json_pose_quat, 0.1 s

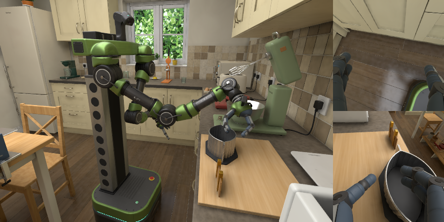R 733 -294 1001, -14 -80 -59, -98 5 17, 44, tips 0 -31 145, 12 30 146, -12 30 147. L 217 377 598, 47 36 -81, 32 -92 -23, 126, tips 0 75 145, 12 -74 147, -12 -74 147. Base. Camera 676 -995 1307, -31 89 -33, 94 33 1
{"right": {"position": [0.733, -0.294, 1.001], "rotation": [0.376, 0.642, -0.619, 0.253], "gripper": 0.044, "thumb": [0.000, -0.031, 0.145], "index": [0.012, 0.030, 0.146], "middle": [-0.012, 0.030, 0.147]}, "left": {"position": [0.217, 0.377, 0.598], "rotation": [0.156, -0.942, -0.125, -0.269], "gripper": 0.126, "thumb": [0.000, 0.075, 0.145], "index": [0.012, -0.074, 0.147], "middle": [-0.012, -0.074, 0.147]}, "base": [0.000, 0.000, 0.000]}

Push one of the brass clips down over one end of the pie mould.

{"right": {"position": [0.723, -0.345, 1.027], "rotation": [0.375, 0.640, -0.614, 0.270], "thumb": [0.000, -0.032, 0.146]}}
